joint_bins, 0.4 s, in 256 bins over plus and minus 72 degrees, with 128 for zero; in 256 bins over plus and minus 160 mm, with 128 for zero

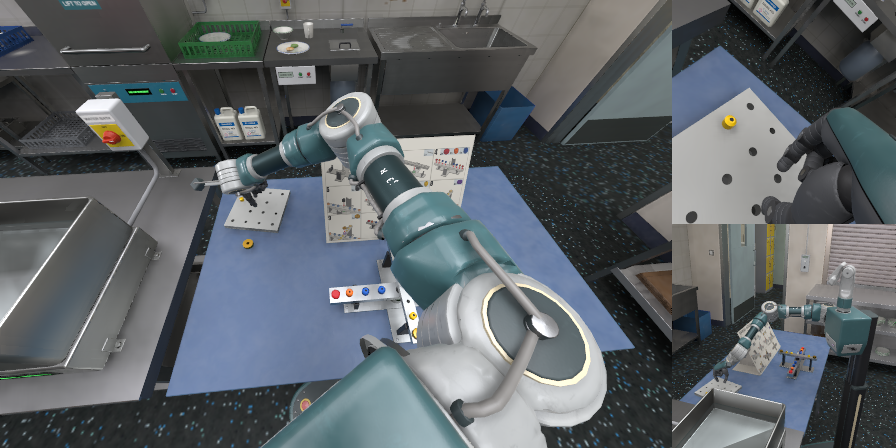R joints 89 21 -120 72 -124 59 -83, 691 -109 77, 1 -2 -100, 90 -44 1, 15, tips 15 26 124, 15 67 125, 7 44 74, -10 40 66, -21 39 60. Torso joints 796. Base. Head -35 54. Camera 115 -44 647, 48 -33 -82, -57 -82 0

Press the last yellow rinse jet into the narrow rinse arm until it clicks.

118 113 134 88 146 103 80 39 128 128 128 128 128 128 128 128 128 128 128 128 128 128 128 128 128 128 128 128 128
